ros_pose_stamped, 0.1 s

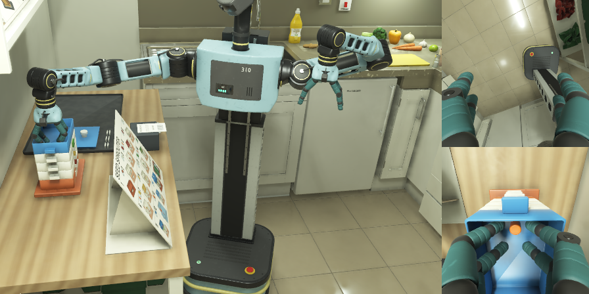R 510 -547 181, 0 0 -100, 35 -94 0, 27, tips 19 -22 130, 19 21 131, -19 18 130, -19 -18 131. L 260 309 325, 0 0 -100, -8 -100 0, 112, tips 19 66 131, 19 -66 131, -19 -66 131, -19 66 131. Base. Camera 1714 212 927, -86 -14 -49, -18 98 4
right_pose: {position: {x: 0.5101, y: -0.5471, z: 0.1808}, orientation: {x: 0.984, y: 0.180, z: 0.001, w: 0.001}}
right_gripper: {position: 0.0269}
right_thumb: {thumb_x: 0.0190, thumb_y: -0.0216, thumb_z: 0.1305}
right_index: {index_x: 0.0186, index_y: 0.0215, index_z: 0.1309}
right_middle: {middle_x: -0.0186, middle_y: 0.0182, middle_z: 0.1305}
right_ring: {ring_x: -0.0186, ring_y: -0.0183, ring_z: 0.1306}
left_pose: {position: {x: 0.2603, y: 0.3089, z: 0.3251}, orientation: {x: -0.999, y: 0.041, z: 0.002, w: 0.001}}
left_gripper: {position: 0.1117}
left_thumb: {thumb_x: 0.0186, thumb_y: 0.0661, thumb_z: 0.1310}
left_index: {index_x: 0.0186, index_y: -0.0661, index_z: 0.1310}
left_middle: {middle_x: -0.0186, middle_y: -0.0661, middle_z: 0.1310}
left_ring: {ring_x: -0.0186, ring_y: 0.0661, ring_z: 0.1310}
base: {forward: 0.0000, left: 0.0000, turn_left: 0.000}

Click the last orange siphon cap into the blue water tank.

right_pose: {position: {x: 0.5104, y: -0.5469, z: 0.1806}, orientation: {x: 0.984, y: 0.180, z: 0.001, w: 0.002}}
right_gripper: {position: 0.0248}
right_thumb: {thumb_x: 0.0190, thumb_y: -0.0213, thumb_z: 0.1310}
right_index: {index_x: 0.0186, index_y: 0.0209, index_z: 0.1314}
right_middle: {middle_x: -0.0186, middle_y: 0.0200, middle_z: 0.1310}
right_ring: {ring_x: -0.0186, ring_y: -0.0205, ring_z: 0.1310}
left_pose: {position: {x: 0.2602, y: 0.3092, z: 0.3250}, orientation: {x: -0.999, y: 0.040, z: 0.002, w: 0.001}}
base: {forward: 0.0000, left: 0.0000, turn_left: 0.001}
